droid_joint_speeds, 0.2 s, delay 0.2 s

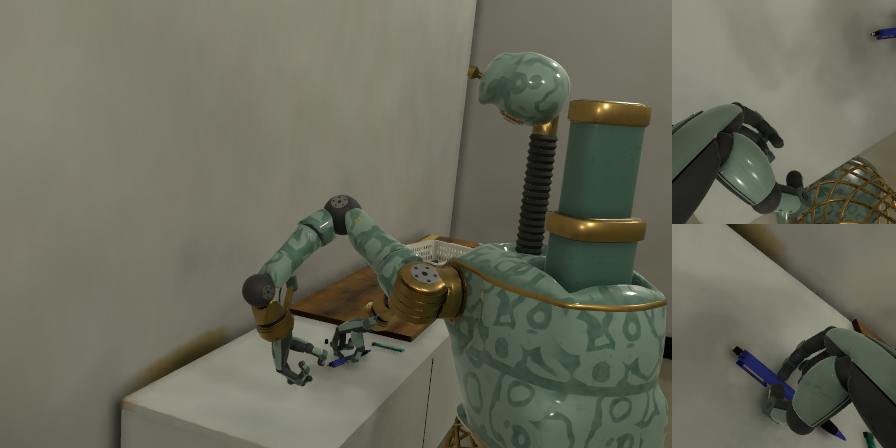R joints 81 -13 75 60 54 47 -112, 440 153 3, -2 11 -99, 89 45 3, 1, tips 15 29 91, 17 46 91, 5 38 53. L joints 115 10 -66 118 -113 81 128, 220 290 80, -25 -85 -46, -40 -34 85, 18, tips 14 -18 91, 14 -61 92, 6 -36 62. Torso joints 259. Camera -885 699 588, 92 -35 -19, -34 -94 8

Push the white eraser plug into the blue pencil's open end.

[0.00, 0.00, 0.00, 0.00, 0.00, 0.00, 0.00, 0.97, 0.000, -0.021, 0.007, -0.001, 0.023, 0.010, 0.000, 0.000, 0.000, 0.00, 0.00, 0.00, 0.00, 0.00, 0.00, 0.00, 0.77, 0.000, 0.000, 0.000, 0.000, 0.000, 0.000, 0.000, 0.000, 0.000, 0.000]
